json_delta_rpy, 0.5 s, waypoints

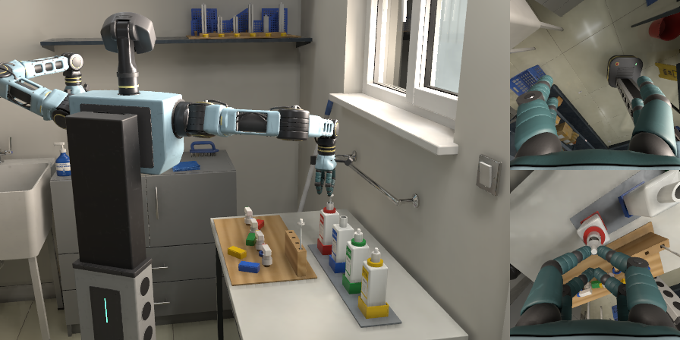R 371 -557 234, -1 0 -100, -100 3 1, 5, tips 19 -11 130, 19 10 131, -19 4 130, -19 -6 130. L 341 409 436, 0 0 -100, 0 -100 0, 112, tips 19 66 131, 19 -66 131, -19 -66 131, -19 66 131. Base. Camera -1424 -888 840, 91 30 -28, 31 -95 0

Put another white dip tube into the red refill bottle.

{"right": {"position": {"x": -0.7, "y": 0.1, "z": -25.8}, "rotation": {"roll": -0.1, "pitch": -0.3, "yaw": 0.0}, "grip": 0.00, "thumb": {"thumb_x": 0.0, "thumb_y": -2.0, "thumb_z": -0.5}, "index": {"index_x": 0.0, "index_y": 1.5, "index_z": -1.0}, "middle": {"middle_x": 0.0, "middle_y": 7.1, "middle_z": -1.0}, "ring": {"ring_x": 0.0, "ring_y": -4.5, "ring_z": -1.0}}, "left": {"position": {"x": -0.2, "y": 0.2, "z": 0.0}}}
